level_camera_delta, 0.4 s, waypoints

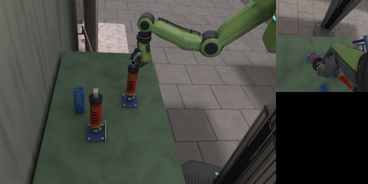R 61 644 950, -52 80 29, 67 59 -44, 15, tips 15 24 124, 15 65 126, 6 44 74, -10 40 65. Base. Camera 916, 8 66 75, 99 -11 0

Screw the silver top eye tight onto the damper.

R496500500498593496485t501509499i502489497m500500495r500500495 B500500500
